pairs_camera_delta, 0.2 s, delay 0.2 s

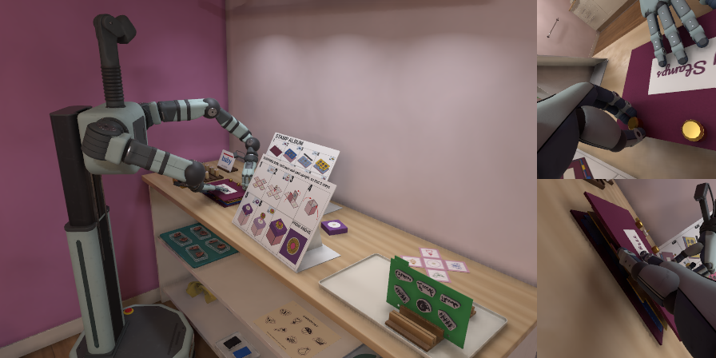R -263 102 1741, 13 87 47, 64 -44 63, 41, tips 58 73 73, 29 122 79, 5 132 82, -20 125 78. L -101 38 1787, -1 94 34, 14 -34 93, 17, tips 13 -26 104, 18 -56 106, 4 -56 106, -8 -34 56. Base. Camera 690, 0 -94 -34

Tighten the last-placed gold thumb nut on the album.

R: position x=+0 y=+6 z=+0 rotation rx=-1.2 ry=-0.4 rz=+0.9 grip=-15 thumb thumb_x=+0 thumb_y=+0 thumb_z=+0 index index_x=+0 index_y=+1 index_z=-3 middle middle_x=+1 middle_y=-11 middle_z=+12 ring ring_x=+0 ring_y=+0 ring_z=+0 | L: position x=+0 y=+0 z=+0 grip=-17 thumb thumb_x=+1 thumb_y=-20 thumb_z=-4 index index_x=-1 index_y=+6 index_z=+0 middle middle_x=+0 middle_y=+10 middle_z=-2 ring ring_x=+0 ring_y=+0 ring_z=+0 | base forward=+0 left=+0 turn_left=+0.0
